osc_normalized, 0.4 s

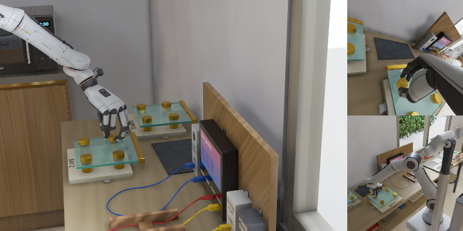R 625 180 79, -1 0 -100, 75 -66 0, 30, tips 20 39 176, 34 91 178, 8 90 177, -14 58 83, -30 58 75. Base. Camera 553 -1736 829, 14 93 -34, 99 -16 -3

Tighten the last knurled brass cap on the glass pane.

[0.000, 0.000, 0.000, 0.000, -0.005, -0.017, 0.77, 0.000, 0.000, 0.000, 0.000, 0.000, 0.000, 0.000, 0.000, 0.000, -0.002, 0.009, -0.015, -0.003, 0.005, -0.015, 0.000, 0.000, 0.000]
